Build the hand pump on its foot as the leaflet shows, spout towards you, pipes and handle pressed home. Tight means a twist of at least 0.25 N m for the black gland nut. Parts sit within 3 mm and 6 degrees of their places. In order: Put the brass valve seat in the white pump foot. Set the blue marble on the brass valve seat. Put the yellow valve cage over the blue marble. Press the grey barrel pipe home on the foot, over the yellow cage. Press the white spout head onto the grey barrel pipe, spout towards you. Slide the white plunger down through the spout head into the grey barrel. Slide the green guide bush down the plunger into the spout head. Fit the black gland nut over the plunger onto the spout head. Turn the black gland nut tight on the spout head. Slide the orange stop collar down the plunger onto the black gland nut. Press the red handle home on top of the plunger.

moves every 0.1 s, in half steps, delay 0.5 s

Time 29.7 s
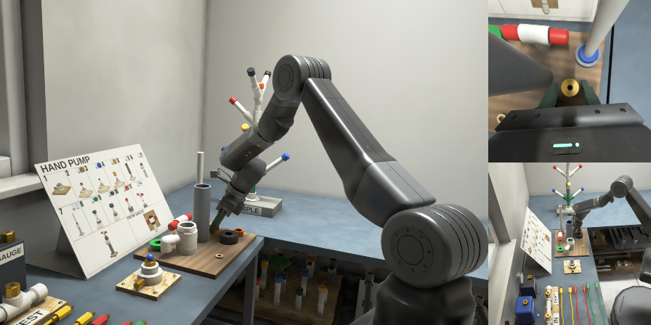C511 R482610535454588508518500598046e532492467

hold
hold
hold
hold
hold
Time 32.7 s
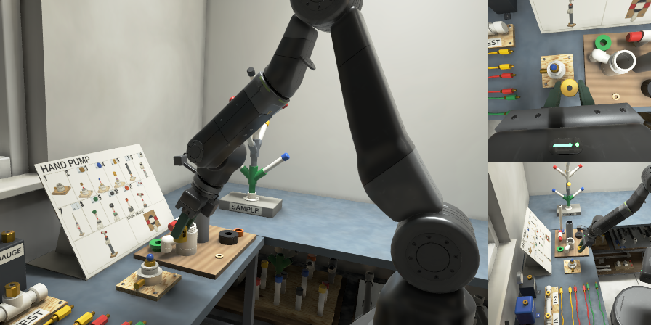C511 R462586462457589516534500594032e529462415

hold
R501500498
R501498498500502500500
R503498500
hold
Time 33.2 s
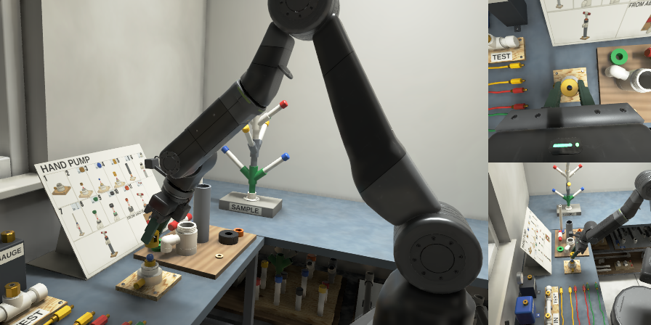C511 R450588459456588516535500594032e523465414

hold
hold
hold
hold
R504498501
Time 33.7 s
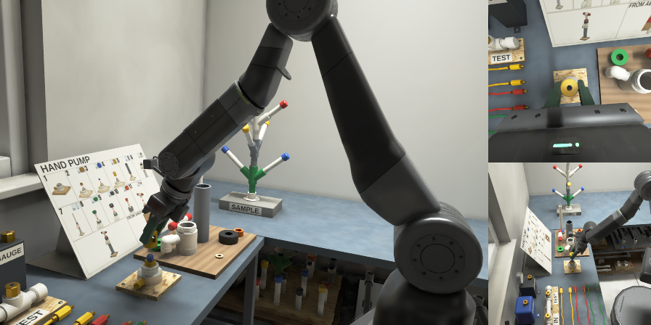C511 R450588460456588517535500594032e523465414

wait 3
R501508498
R501518498498500499500
R503518500
R503512500
R503510500
R501508498
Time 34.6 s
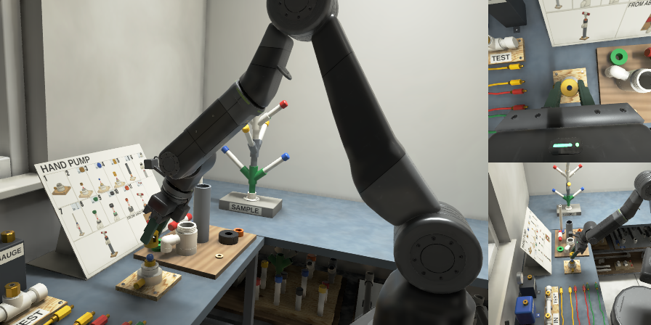C511 R450590460456588517535500593032e523465414

R501508498
R503508500
R503508500
R503510500
R503514500
